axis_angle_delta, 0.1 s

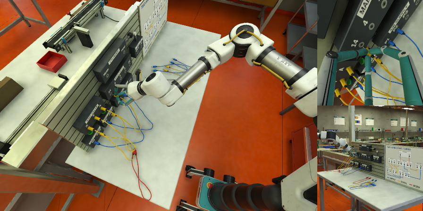R 792 -215 221, 71 -3 -70, -70 3 -72, 7, tips 0 -13 200, 9 -1 196, -9 -1 196. Base. Camera 471 135 899, 14 -47 -87, -95 -32 2

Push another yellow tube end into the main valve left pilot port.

position: 0.5 -0.1 0.0; rotation: -0.07 1.00 0.00 1.5; gripper: 1.0; thumb: 0.0 0.3 -0.1; index: -2.0 -0.3 -0.8; middle: 2.0 -0.4 -0.8
base: 0.0 0.0 0.0
